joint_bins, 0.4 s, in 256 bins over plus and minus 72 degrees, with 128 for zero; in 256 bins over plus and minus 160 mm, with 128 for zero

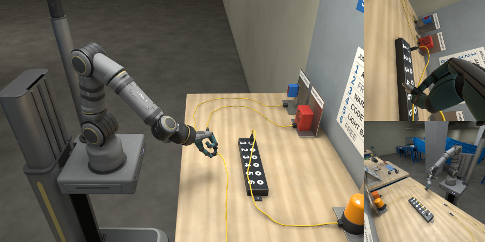R joints 21 -3 -4 135 -90 -36 32, 462 -63 119, 46 -15 -87, 70 67 25, 3, tips 14 29 104, 13 50 105, 6 38 54. Torso joints 523. Base. Camera 416 -850 773, -6 83 -55, 100 4 -4

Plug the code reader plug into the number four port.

124 137 132 126 156 126 77 1 128 128 128 128 128 128 128 128 128 128 128 128 128
